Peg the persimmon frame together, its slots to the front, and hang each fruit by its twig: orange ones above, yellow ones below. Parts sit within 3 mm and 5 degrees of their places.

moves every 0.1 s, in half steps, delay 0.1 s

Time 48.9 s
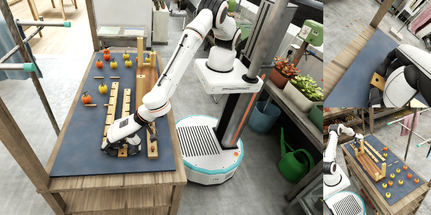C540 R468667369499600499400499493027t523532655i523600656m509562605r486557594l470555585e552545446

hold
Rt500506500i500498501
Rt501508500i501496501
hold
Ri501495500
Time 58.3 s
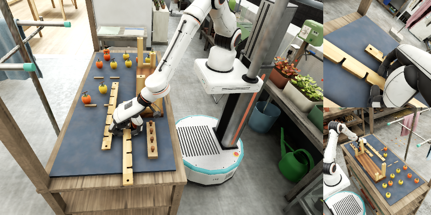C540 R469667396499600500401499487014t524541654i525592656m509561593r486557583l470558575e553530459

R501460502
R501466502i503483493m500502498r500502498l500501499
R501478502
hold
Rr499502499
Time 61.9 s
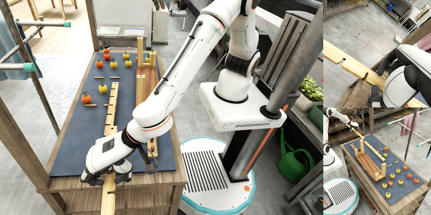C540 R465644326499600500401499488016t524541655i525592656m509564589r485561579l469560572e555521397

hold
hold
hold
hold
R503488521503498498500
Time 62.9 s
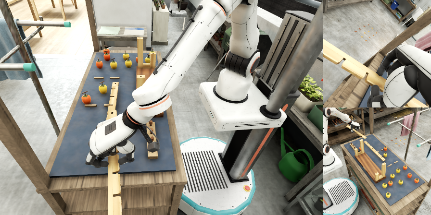C540 R468636344503599511402505480016t524541655i525592656m509564589r485561579l469560572e560513407

R517450594512482493500
R518450596510480494500
R519448595509480495500
R521446594507478496500
R522444596505478497500
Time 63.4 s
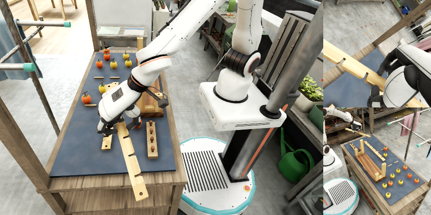C540 R473623370504598520408511463016t524541655i525592656m509564589r485561579l469560572e573504424

R520446597502480499500
R521448598499484498500
R521452598496490498500
R521454603492500498500
R521458606490508499500
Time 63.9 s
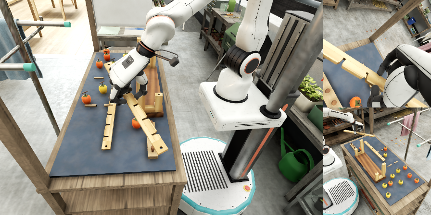C540 R478610396502599517413510452016t524541655i525592656m509564589r485561579l469560572e591500438

R520462608486514499500
R521470610481520499500
R523478613478524498500
R526488611481524499500
R527496613482522501500
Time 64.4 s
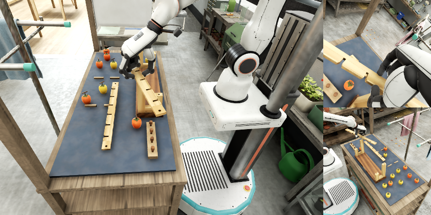C540 R484603425502600498406501467016t524541655i525592656m509564589r485561579l469560572e607501438

R531504611482520501500
R533512610484518500500
R532520609487516501500
R530526605494514501500
R529532603500512500500
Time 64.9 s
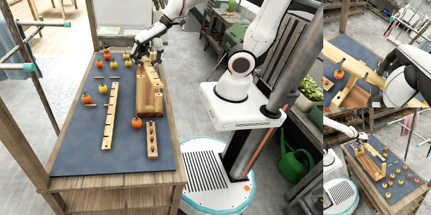C540 R491607454497598483402494483016t524541655i525592656m509564589r485561579l469560572e606501432

R527536597505512497500
R526540595511510496500
R526542595516508496500
R523544590519508496500
R521548578519508496500
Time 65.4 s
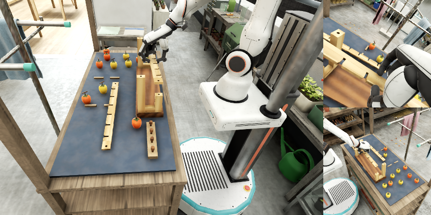C540 R498617480497600491400496491016t524541655i525592656m509564589r485561579l469560572e597500436

R516550560517506497500
R511548535512502498500
R506540515508502498500
R502522503
R500506500
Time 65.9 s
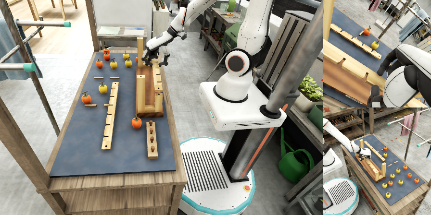C540 R500628489499600500400499494016t524541655i525592656m509564589r485561579l469560572e592500441

hold
hold
hold
hold
R498500497
hold
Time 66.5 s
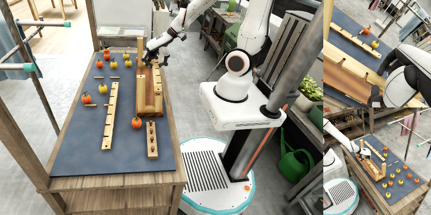C540 R500628489499600500400499494016t524541655i525592656m509564589r485561579l469560572e592500441

hold
hold
R503504501498498501500
R505508502497496502500
R504514502
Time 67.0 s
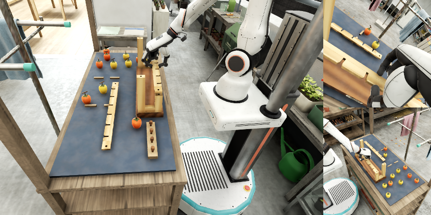C540 R501630489498600499400498492016t524541655i525592656m509564589r485561579l469560572e591500442

R503518501
R502518499
R500512500
R500508500
R502506499
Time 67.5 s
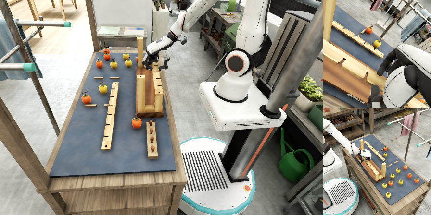C540 R501634489498600499400498492016t524541655i525592656m509564589r485561579l469560572e588500445

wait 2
R500502500t501508497i501491497
Rt500501500i500499500
Rt500499500i500501500
Rt500499500i500502500
Rt500498500i500502500
Rt500497500i500502500
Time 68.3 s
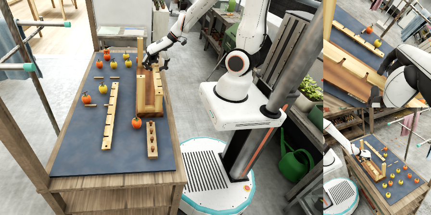C540 R501634489498600499400498492019t524539655i524595656m509564589r485561579l469560572e588500445

Rt498491503i499509502m500498506r500498505l501497503
Rm500497510l500498504
Rt499495502i499505502m500497511r500497510l501497508
Ri499501501m500500509l501499505
Rm500501506r500500505
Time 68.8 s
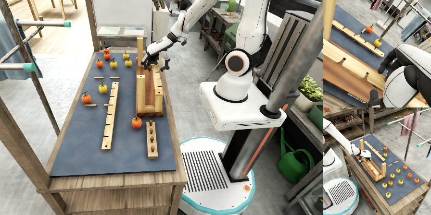C540 R501634489498600499400498492030t523530657i523603659m509561601r486558589l469556580e588500445

Rm500501504r500500503l501500502
R500486500r500500503l500500502
R501464502500502500500r500500503l500500502
R501446511500510500500m500500501r500499502l500500502
R502438524499520498500l501500502
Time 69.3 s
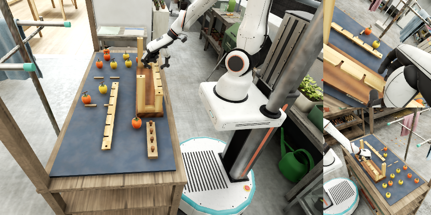C540 R501628490498600499400498496030t523531657i523603659m509562605r486558593l469556583e592500441

R501434534498528497500
R499432539498534497500l501499501
R499434539498538497500
R498436538498538497500
R498440533500538496500
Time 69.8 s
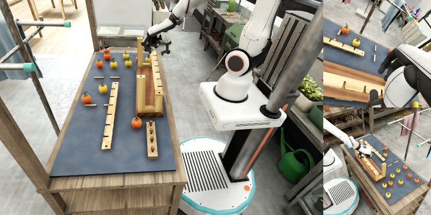C540 R501610500499600496404500528030t523531657i523603659m509562606r486557594l470555584e600500433

R498444529500538496500
R498448524501536497500
R495454519501536497500
R492458514501538497500
R492462509500538496500
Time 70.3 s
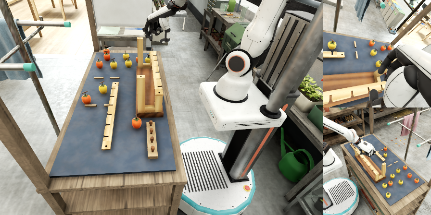C540 R500596506500600495420503560030t523531657i523603659m509562606r486557594l470555584e604501430

R492468502499536498500
R491474496501536497500
R489482488501538497500
R484488484502538499500
R480494477502538499500
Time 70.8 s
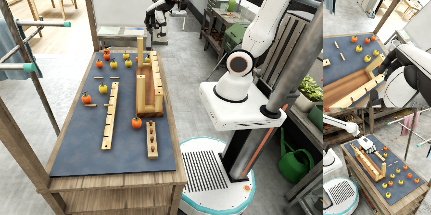C540 R498590505499600494447504585030t523531657i523603659m509562606r486557594l470555584e606501431

R475498473502536499500
R469502469502536499500
R465506467499536498500
R461514460499538498500
R457518456502538499500
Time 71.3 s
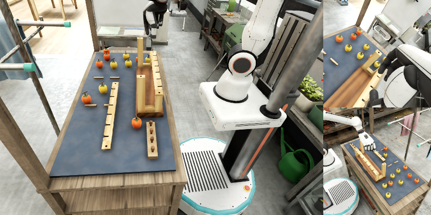C540 R489590496497600496481503598030t523531657i523603659m509562606r486557594l470555584e598500438

R449522451502536499500
R442528446500536500500
R437534441500536500500
R433540439499536498500
R434544436500538500500
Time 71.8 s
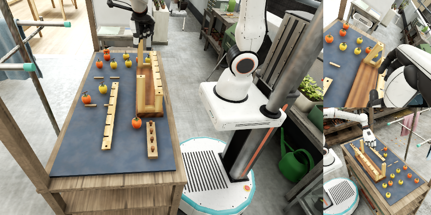C540 R473598481496600499516501599030t523531657i523603659m509562606r486557594l470555584e573503440

R439546438500538500500
R446544441498536501500
R451546443498536501500
R460548445498536501500
R465550446498536501500
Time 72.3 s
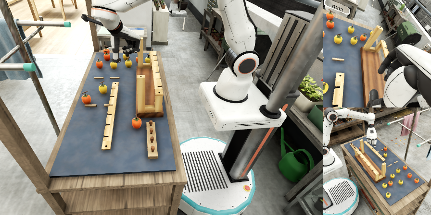C540 R458611465496600502551500586030t523531657i523603659m509562606r486557594l470555584e546514436

R470552451498536501500
R475552452498536501500
R478554453498538501500
R482554455498538501500
R484554456497536502500
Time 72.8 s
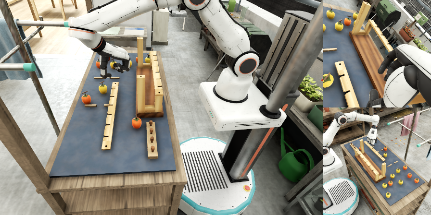C540 R451625451498600505578499562030t523531657i523603659m509562606r486557594l470555584e527530432

R486554455498536504500
R487556457498538504500
R488558459497538502500
R487558461497536502500
R488558463497536502500
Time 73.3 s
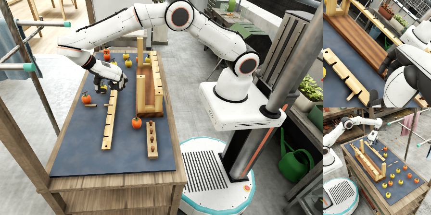C540 R447641439498600506595500531030t523531657i523603659m509562606r486557594l470555584e516547430

R490556466497534502500
R492552474495528503500
R497546483495520503500
R499540494
R500528500497502502500
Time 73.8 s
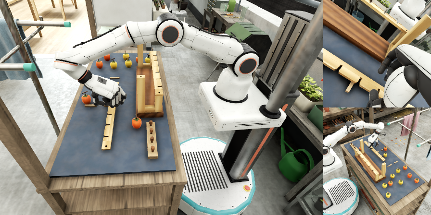C540 R445655432499600505600500509030t523531657i523603659m509562606r486557594l470555584e511560430

R501512502
hold
hold
R501498502
hold
hold
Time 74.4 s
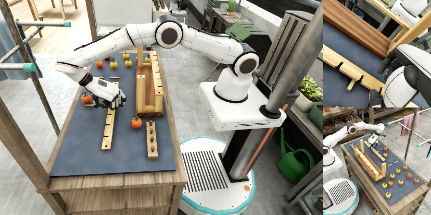C540 R445657432499600504600501508030t523531657i523603659m509562606r486557594l470555584e510560431

R504498502
hold
hold
hold
R503516501t500501498i500499500
R503534501500502500500t500503499i500497499m500500499r500501499
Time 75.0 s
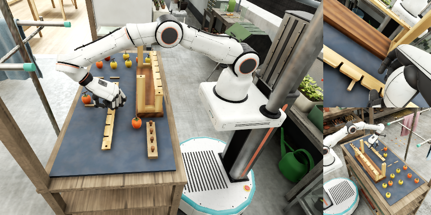C540 R445657432499600504600501508030t523531657i523603659m509562606r486557594l470555584e510560431

R502540499t500501497i500499497m499500500r500501500
R502532499t500502500i500498499m500500499r500500499
R503518501t500505499i500496499m500500496r500501496l500501497
Rt500499499i500500499m501500500r500500501l500500501
Rm500500502l500500501
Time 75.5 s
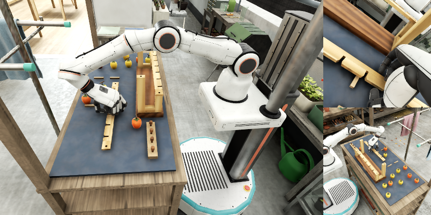C540 R445666432499600504600501507024t523535655i523599657m509562603r486558591l470556583e509565431

Rm500500503
Rt501504500i500497500
Rt501507500i500495500
hold
Rt501504500i501495500
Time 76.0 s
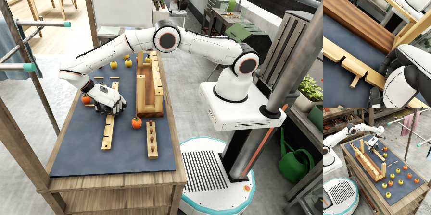C540 R445666432499600504600501507021t524537654i524597656m509562606r486557594l469555585e509564431

Ri500495500
Rt500502500
Rt499500499i500498499
Rt500507497i501492496m500500496r500500496l501501497
Rt501513495i502486494m500499495l501501496
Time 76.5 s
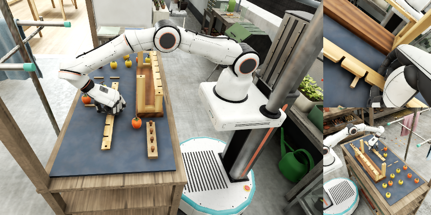C540 R445666432499600504600501508017t524539654i524593656m509562605r486557594l469555585e509564431

Rt502516494i503485493r500500496
Rt502517495i503484494m500500495r500500496l501501496
Rm500500495r500500496
Rr500501496l501501497
Rm500500496r500501496l500501497
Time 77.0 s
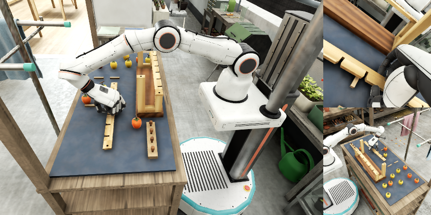C540 R445666432499600504600501508014t524541654i525592656m509561597r486557587l470557578e509564431

R503496501t502517494m500500496r500501496l500501497
R503482501
R502468499m500501496r499501496l500501497
R500462500
R501466502
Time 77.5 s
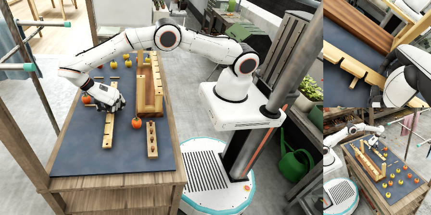C540 R445661432499600504600501508014t524541654i525592656m509562591r486559581l469559574e510561431

R504480502m500502498r500502499l500500499
hold
hold
hold
R507478501500492500500
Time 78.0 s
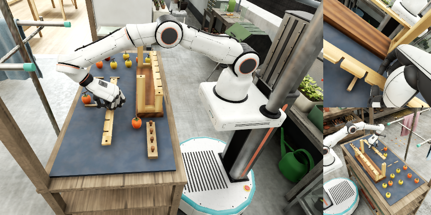C540 R445658432499600504600501507015t524541654i525592656m509564589r486560580l469559572e510560431

R513452499501484502500
R520424498503476501500
R524410498503468501500
R527400499502464499500
R528396500503464498500
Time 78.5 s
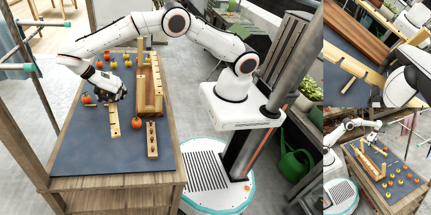C540 R450641432496600504596503528015t524541654i525592656m509564589r486560580l469559572e520542428

R527396503504464500500
R527396503506464499500
R526396506505462497500
R526400506503464498500
R527402510503464498500
